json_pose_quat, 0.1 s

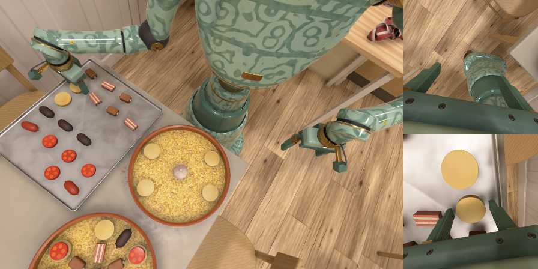R 149 -573 768, 0 1 -100, -46 -89 -1, 67. L 301 217 890, 0 -1 -100, 0 -100 1, 110. Base. Camera 554 -181 1518, -36 10 -93, -12 98 15
{"right": {"position": [0.149, -0.573, 0.768], "rotation": [0.004, -0.971, 0.238, -0.002], "gripper": 0.067}, "left": {"position": [0.301, 0.217, 0.890], "rotation": [0.003, 1.000, 0.000, -0.002], "gripper": 0.110}, "base": [0.000, 0.000, 0.000]}

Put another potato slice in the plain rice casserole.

{"right": {"gripper": 0.048}}
